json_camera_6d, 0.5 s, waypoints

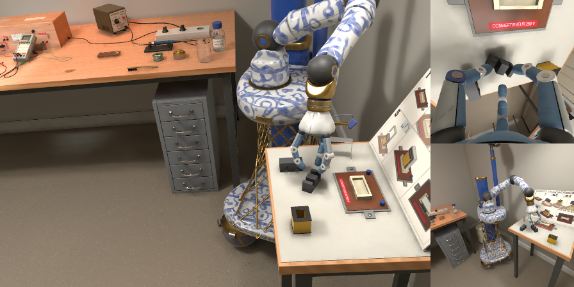R 264 56 1075, -1 96 29, -58 23 -78, 43, tips 0 -30 146, 26 15 146, -25 15 146. Base. Camera 740, -10 -82 -56
{"arm": {"position": [0.264, 0.056, 1.075], "rotation": [0.816, 0.174, -0.552, -0.578, 0.234, -0.782], "gripper": 0.043, "thumb": [0.000, -0.030, 0.146], "index": [0.026, 0.015, 0.146], "middle": [-0.025, 0.015, 0.146]}, "base": [0.000, 0.000, 0.000]}

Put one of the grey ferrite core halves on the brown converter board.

{"arm": {"position": [0.268, 0.069, 1.088], "rotation": [0.811, 0.179, -0.557, -0.585, 0.232, -0.777], "gripper": 0.044, "thumb": [0.000, -0.029, 0.146], "index": [0.026, 0.015, 0.146], "middle": [-0.026, 0.015, 0.146]}, "base": [0.000, 0.000, 0.000]}
